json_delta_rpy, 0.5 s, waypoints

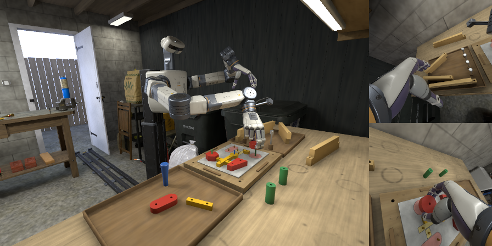R 640 -300 90, 0 1 -100, 43 -90 -1, 47, tips 15 14 124, 24 76 125, 7 76 125, -10 42 56, -22 42 51. L 528 46 314, 0 0 -100, -100 0 0, 96, tips 15 12 123, 21 -106 124, 4 -106 125, -13 -107 122, -28 -104 102. Base. Camera 695 -1107 384, -43 87 -24, 90 44 -4

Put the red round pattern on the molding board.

{"right": {"position": {"x": 0.4, "y": 0.3, "z": -11.8}, "grip": 0.34, "thumb": {"thumb_x": 0.7, "thumb_y": 21.6, "thumb_z": -3.8}, "index": {"index_x": -1.3, "index_y": -11.6, "index_z": -2.0}, "middle": {"middle_x": -0.3, "middle_y": -11.6, "middle_z": -2.9}, "ring": {"ring_x": -0.4, "ring_y": -0.5, "ring_z": 0.4}, "little": {"little_x": 0.5, "little_y": -0.4, "little_z": 0.4}}, "left": {"position": {"x": 0.0, "y": 0.1, "z": 0.0}}}
